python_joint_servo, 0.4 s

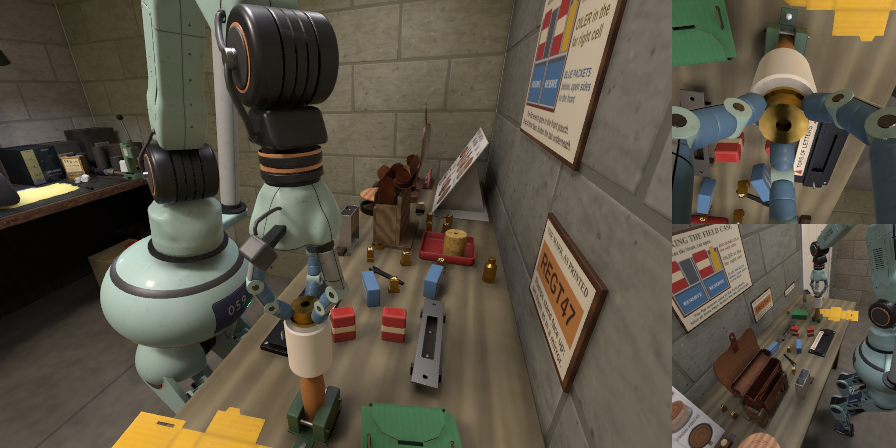R joints 32 7 114 6 51 166, 340 -211 205, 0 0 -100, -93 37 -1, 28, tips 0 -22 146, 19 11 146, -20 10 147. Torso joints 246. Base. Camera 482 -467 430, -33 86 -40, 94 35 -3
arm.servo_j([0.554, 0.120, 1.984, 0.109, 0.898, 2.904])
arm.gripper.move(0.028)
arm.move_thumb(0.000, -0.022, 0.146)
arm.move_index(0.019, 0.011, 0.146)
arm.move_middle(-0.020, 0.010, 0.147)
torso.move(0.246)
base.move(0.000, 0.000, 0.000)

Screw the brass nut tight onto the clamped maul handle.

arm.servo_j([0.555, 0.120, 1.983, 0.111, 0.900, 2.635])
arm.gripper.move(0.037)
arm.move_thumb(0.000, -0.027, 0.147)
arm.move_index(0.023, 0.013, 0.146)
arm.move_middle(-0.023, 0.012, 0.147)
